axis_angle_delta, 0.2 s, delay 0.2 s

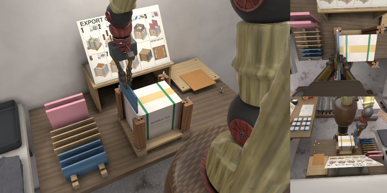R 563 -75 340, -1 0 -100, -27 -96 1, 7. Base. Camera -40 346 917, 57 -48 -67, -67 -75 -3

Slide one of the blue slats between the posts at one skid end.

position: -0.1 0.0 -1.2; rotation: -0.76 -0.35 -0.55 0.7; gripper: 0.5
base: 0.0 0.0 0.0
